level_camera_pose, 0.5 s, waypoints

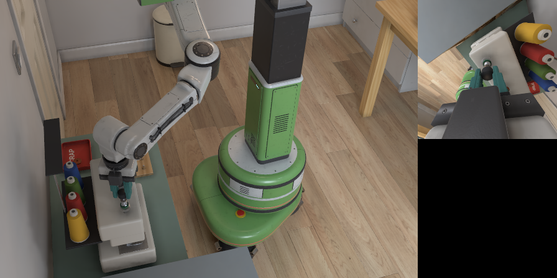R -239 1100 947, 0 100 0, -100 0 10, 26. Base. Camera 2128, 0 69 73, 100 0 0
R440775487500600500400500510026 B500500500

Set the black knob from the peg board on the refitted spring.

R440779487500600500400500510000
